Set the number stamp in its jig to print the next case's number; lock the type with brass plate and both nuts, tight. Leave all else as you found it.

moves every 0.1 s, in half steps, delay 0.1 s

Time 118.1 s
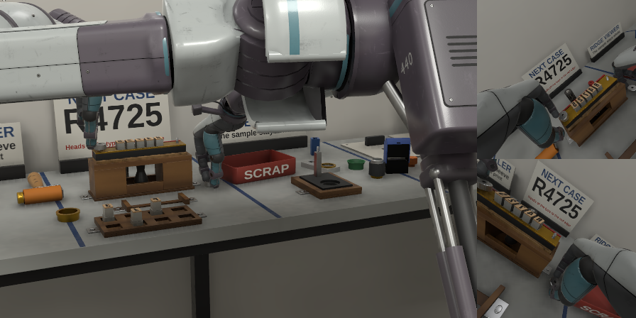C514 R483600634497600505457495590009t521537653i524578655m509554589e607519629 L423571613499600508518508402011t522465653i523419655m508446593e392521472

Rm500500496
Ri501494498m500500496
hold
Rm500500496
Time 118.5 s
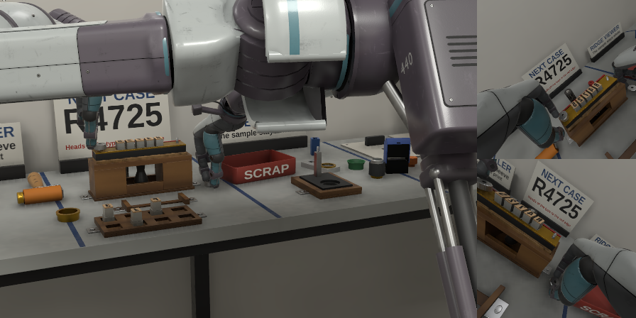C514 R483600634497600505457495590009t521537653i524577655m509554584e607519629 L423571613499600508518508402011t522465653i523419655m508446593e392521472

hold
Rm500500496
R500504500498500499500
R500506500
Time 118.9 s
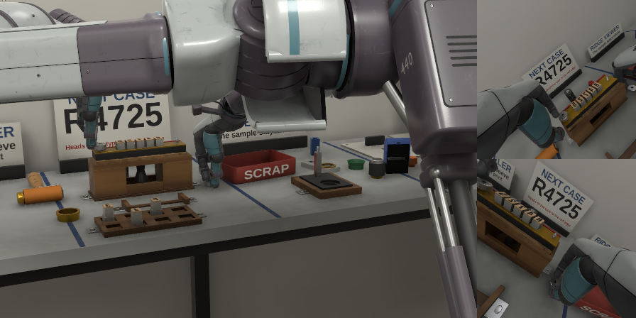C514 R483600634498600504457495590008t521537653i524578654m509554580e607519629 L423571613499600508518508402011t522465653i523419655m508446593e392521472

Rm500502499
R500504500
R500498500
R500492500
R500486500
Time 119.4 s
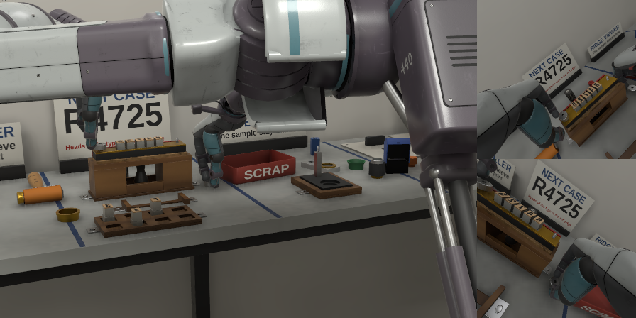C514 R483600634498600504457496590009t521537653i524578654m509556579e607519629 L423571613499600508518508402011t522465653i523419655m508446593e392521472

R500484500
R500490500
hold
R500500500
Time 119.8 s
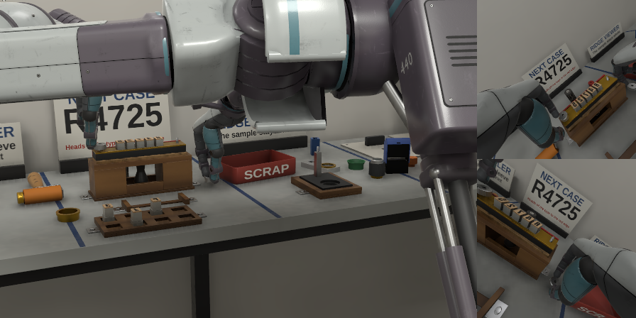C514 R483598634498600504457496590009t521537653i524578654m509556579e607518629 L423571613499600508518508402011t522465653i523419655m508446593e392521472

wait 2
R500498500
R500496500
R500494500
R500494500
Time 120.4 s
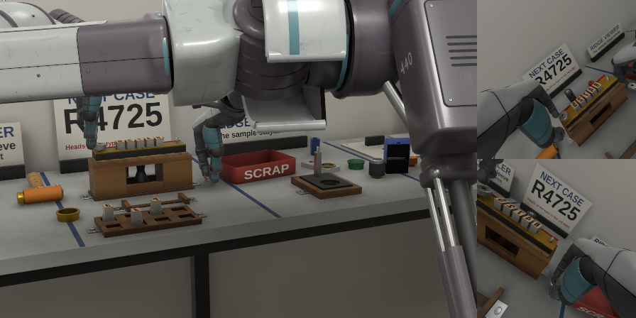C514 R483597634498600504457496590009t521537653i524578654m509556579e607518629 L423571613499600508518508402011t522465653i523419655m508446593e392521472

R500496500
R500496500
R500496500
R500494500
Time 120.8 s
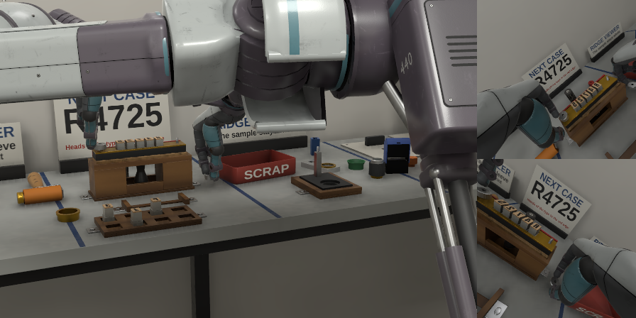C514 R483596634498600504457496590009t521537653i524578654m509556579e607517629 L423571613499600508518508402011t522465653i523419655m508446593e392521472

hold
R500496500
hold
R500498500t502507498
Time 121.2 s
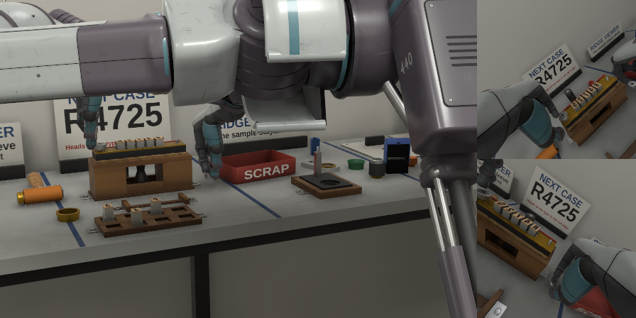C514 R483595634498600504457496590009t521537653i524578654m509556579e607517629 L423571613499600508518508402011t522465653i523419655m508446593e392521472

hold
hold
R498484499499496497500e502480501
R498466499499490497500e508470501
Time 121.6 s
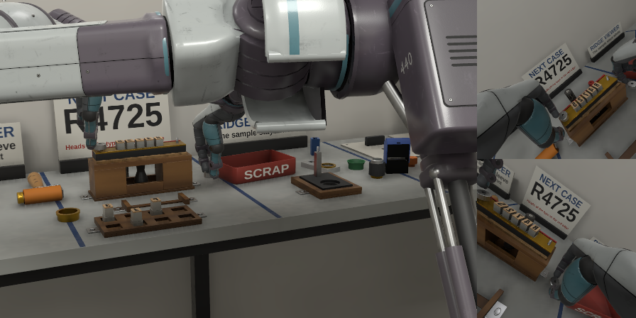C514 R483594634498600503456496590009t521538653i524578654m509556579e607516629 L423571613499600508518508402011t522465653i523419655m508446593e392521472

R496448499500486500500e515464501
R496442499500484500500e519462500
R496438499498484499500e517462500
R496436501498482499500e515464499
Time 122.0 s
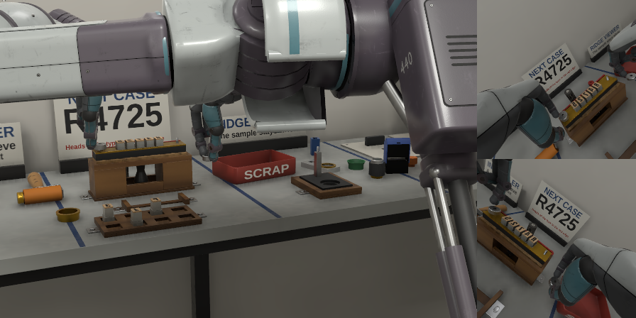C514 R482582634498600503446496584009t521538653i524578654m509556579e610507629 L423570613499600508518508402011t522465653i523419655m508446593e392521472

R494438498498482499500e520464499
R492438499500480500500e516462497
R479448499500474500500
R467466499498470499500
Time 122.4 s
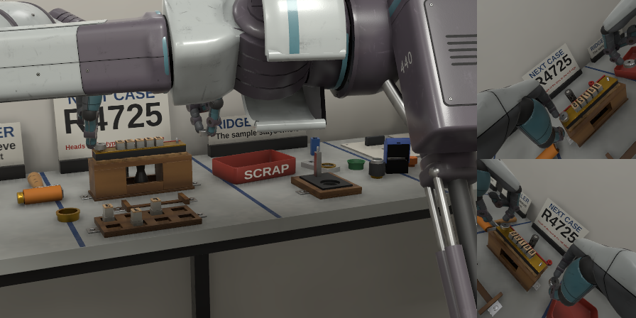C514 R480570633499600503433497574009t521538653i524578654m509556579e612501628 L423571612499600508518508402011t522465653i523419655m508446593e392521472

R454480498498468499500
R449498499498468499500
R454504498500472500500e473508499
R460504498500476500500e477504498
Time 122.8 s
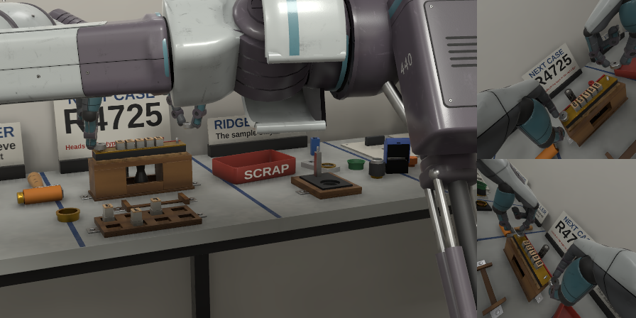C514 R469568633499600502418499557009t521538653i524578654m509556579e607501628 L423571613499600508518508402011t522465653i523419655m508446593e392521472

R473508499499484502500
R483512500499490502500
R492510499
R497502501500498500500
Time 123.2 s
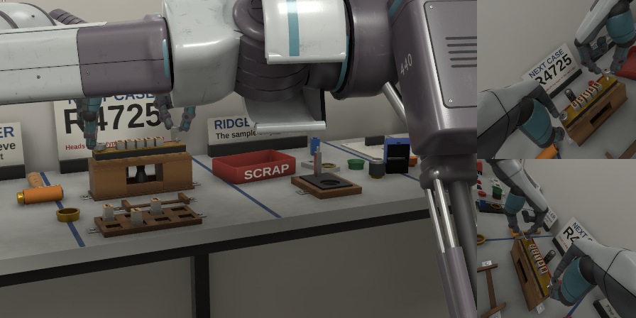C514 R465570633499600501413499550009t521538653i524578654m509556579e604503628 L423571613499600508518508402011t522465653i523419655m508446593e392522472

hold
hold
R503506499499500502500
R505514498
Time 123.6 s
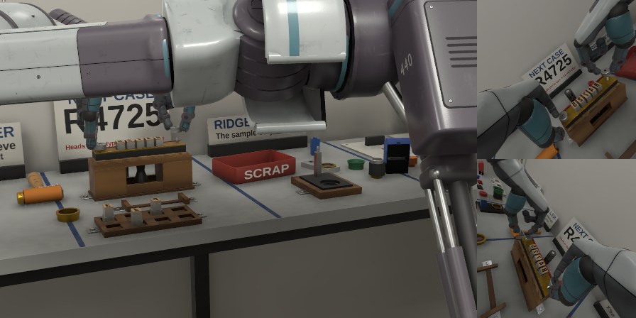C514 R465570633499600501413498549009t521538653i524578654m509556579e604504628 L423571613499600508518508402011t522465653i523419655m508446593e392522472

R504514499499500502500
R500510500
R499506502
R497506501
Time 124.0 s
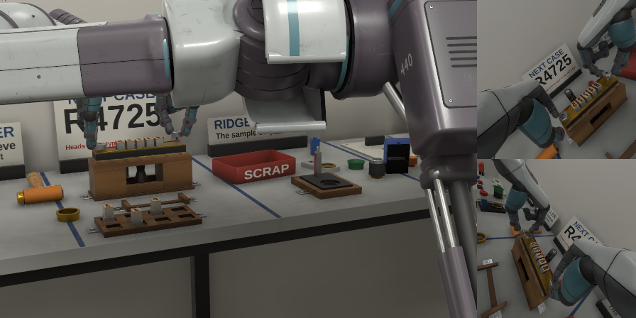C514 R466573633498600501413498549009t521538653i524578654m509556579e605506628 L423571613499600508518508402011t522465653i523419655m508446593e392522472

R499504502
R500506500
hold
hold
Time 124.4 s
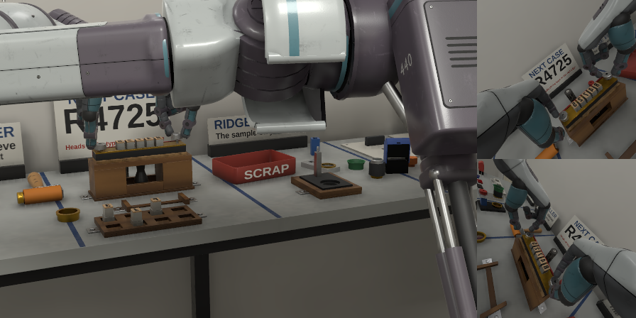C514 R466574633498600501413498549009t521538653i524578654m509556579e604506628 L423571613499600508518508402011t522465653i523419655m508446593e392522472

hold
hold
R500502500
R500504500
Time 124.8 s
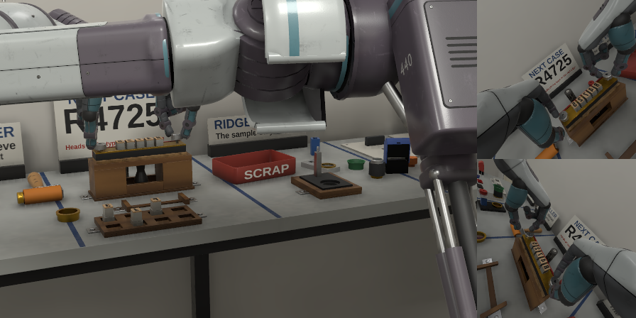C514 R465574633498600501413498549009t521538653i524578654m509556579e604506629 L423571613499600508518508402011t522465653i523419655m508446593e392522472

R500506500
R500506500
R500506500
R500504500
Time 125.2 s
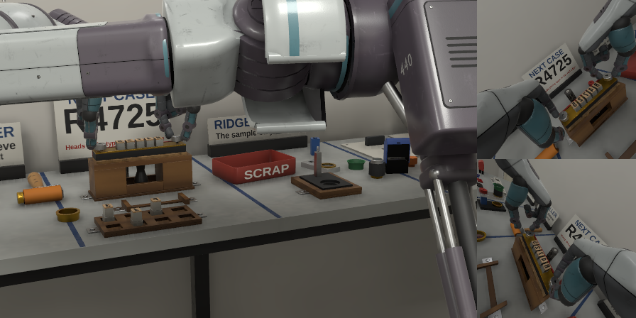C514 R465575633498600501413498549009t521538653i524578654m509556579e604507629 L423571613499600508518508402011t522465653i523419655m508446593e392522472

R500502500
R500502500
hold
hold
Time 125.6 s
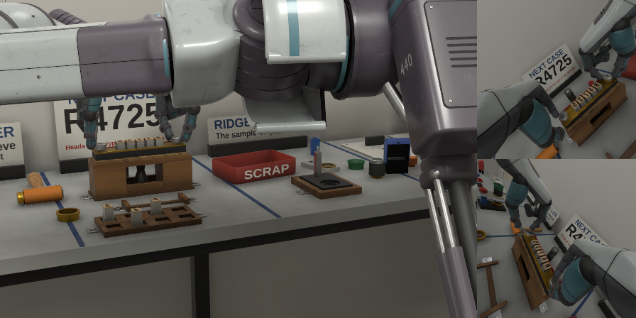C514 R465576633498600501413498549009t521538653i524578654m509556579e604508629 L423571613499600508518508402011t522465653i523419655m508446593e392522472

hold
R500492500
R500486500e503484499
R500482500
R500482500
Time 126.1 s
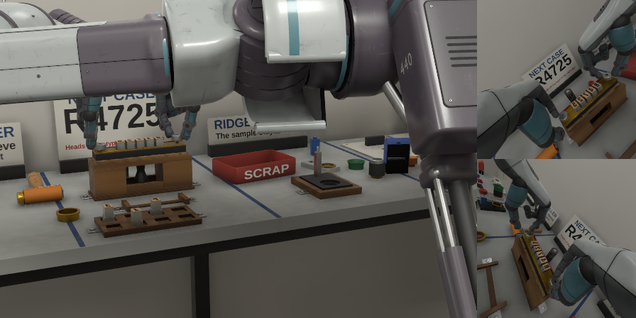C514 R465573633498600501413498549009t521538653i524578654m509556579e604505628 L423571613499600508518508402011t522465653i523419655m508446593e392521472

R500482500
R501476498
R507478492497508501500
R516482486495518502500
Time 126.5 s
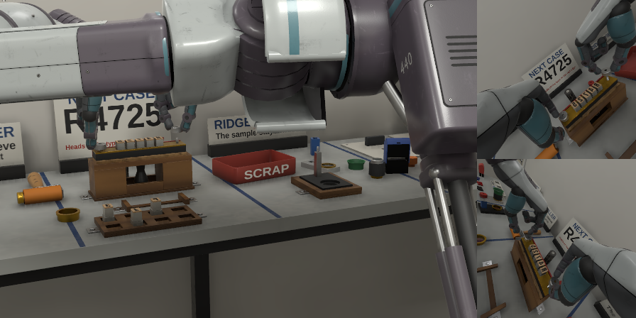C514 R466569633497600500414498551009t521538653i524578654m509556579e605503628 L423571613499600508518508402011t522465653i523419655m508446593e392521472

R527492478494528504500
R536502471492536505500e523496502
R541508464489542507500e523500502
R545508459491548507500
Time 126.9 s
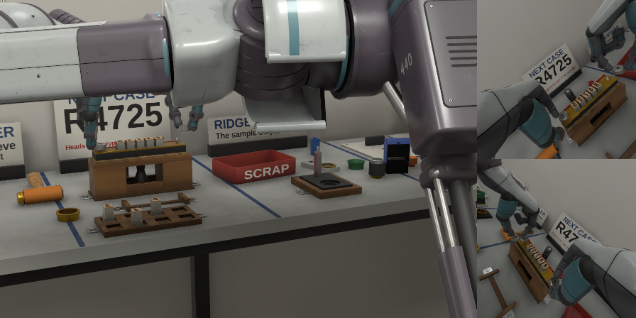C514 R473568626492600495430498571009t521538653i524578654m509556579e610503629 L423571613499600508518508402011t522465653i523419655m508446593e392522472

R550508456490552509500
R550512454490552511500
R550520454491552514500e512526502
R547532457492550516500e508536503
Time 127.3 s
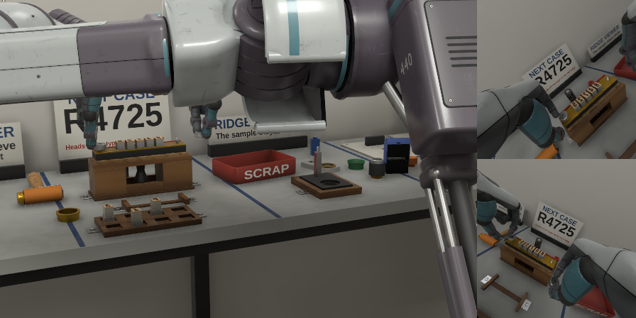C514 R483571616480598494463498593009t521538653i524578654m509556579e614508629 L423571613499600508518508402011t522465653i523419655m508446593e392521472

R546548461491548520500e512560502
R545562463491546524500e515584499
R543564464494546528500e512590496
R543568464497546531500e505598491
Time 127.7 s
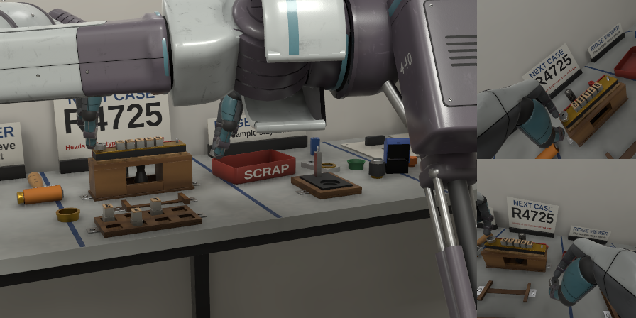C514 R491581608460591499497500600009t521538653i524578654m509556579e618523629 L423571613499600508518508402011t522465653i523419655m508446593e392521472

R538566465499542532500e502598488
R533560467502536530500e504596484
R525548479504526536500e519586481
R517536489506514543500e548598473
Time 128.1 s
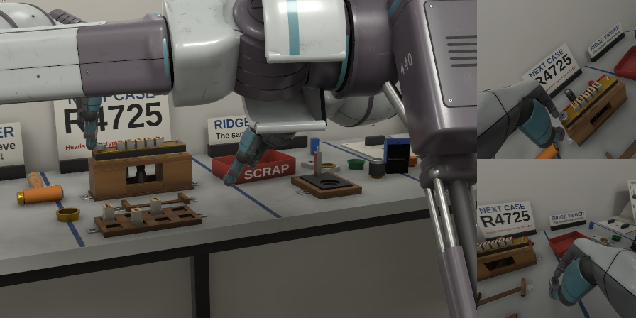C514 R497592602439578514524501597009t521538653i524578654m509556579e621543626 L423571613499600508518508402011t522465653i523419655m508446593e392521472

R513530494507504545500e575622457
R510526497509500546500e585634441
R507524498510500544500e585632429
R505522498508500541500e580624420
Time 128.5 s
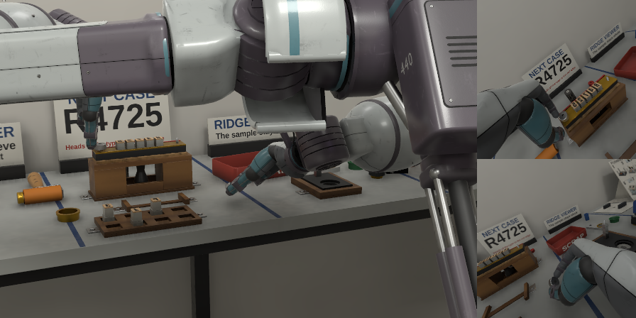C514 R498596602420557519525503597009t521538653i524578654m509556579e633563618 L423571613499600508518508402011t522465653i523419655m508446593e392521472

R505520498507498534500e568602423
R504516499505498527500e552580432
R502514501504500518500e534556448
R500514500e519538464
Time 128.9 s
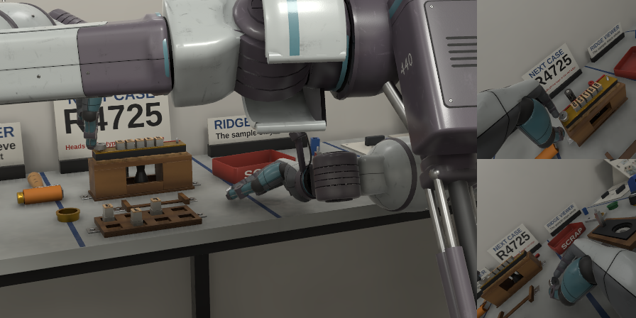C514 R499598601409537521524504597009t521538653i524578654m509556579e646584603 L423571613499600508518508402011t522465653i523419655m508446593e392522472

R500510500
R500506500
R500500500501500503500
R500500500
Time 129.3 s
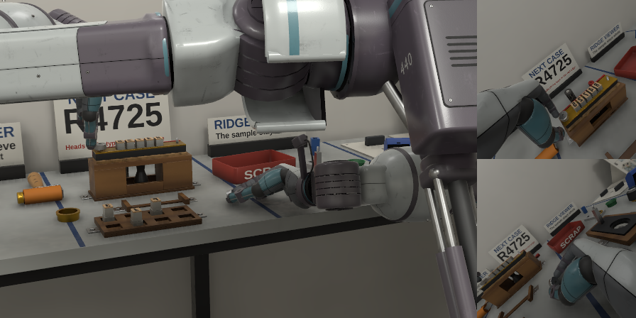C514 R499600601409535522524504597009t521538653i524578654m509556579e648589598 L423571613499600508518508402011t522465653i523419655m508446593e392521472

hold
hold
R499504502e503510491
R500506500501500503500e509520480
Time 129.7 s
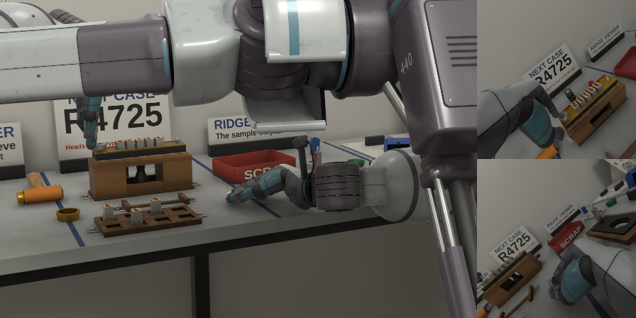C514 R499600601408534522524503597009t521538653i524578654m509556579e649590597 L423571613499600508518508402011t522465653i523419655m508446593e392521472

R500508500501500504500e511524474
R500508500500500506500e511524474
R500508500e509524476
Re506522477
